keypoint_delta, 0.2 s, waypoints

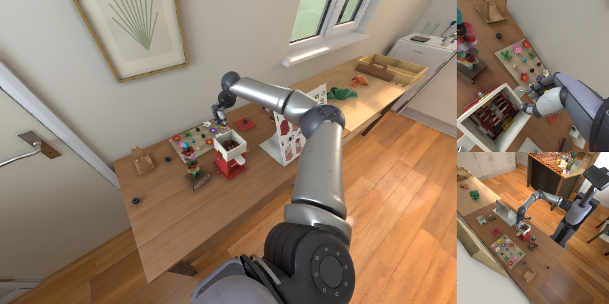R -27 443 517, 18 96 -23, -63 29 72, 20, tips 12 23 104, 18 56 106, 3 55 105, -10 56 102. Base. Head -35 50. Camera 685, 0 77 64, 100 0 0

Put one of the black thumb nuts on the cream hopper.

R500496500502497497497500503t500500500m500500500r500499500 B500500500
